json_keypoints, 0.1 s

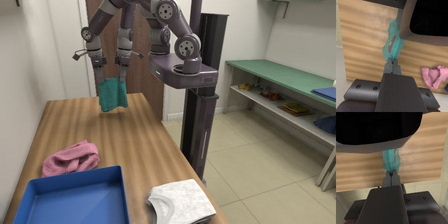R 313 -43 988, 13 2 -99, 1 -100 -1, 6. L 417 -50 986, -12 0 -99, -1 100 0, 4. Base. Camera 464 991 1326, -34 -82 -45, -93 35 5
{"right": {"points": [296.9, -44.7, 1106.9, 312.3, -29.6, 988.1, 312.7, -56.1, 987.8]}, "left": {"points": [431.0, -49.7, 1105.5, 417.0, -37.6, 986.3, 417.2, -61.8, 986.3]}, "base": [0.0, 0.0, 0.000]}

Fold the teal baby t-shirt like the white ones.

{"right": {"points": [297.1, -44.7, 1106.8, 312.6, -29.3, 988.0, 312.9, -56.4, 987.6]}, "left": {"points": [431.3, -49.8, 1105.3, 417.4, -39.1, 986.1, 417.5, -60.5, 986.1]}, "base": [0.2, -0.2, 0.000]}
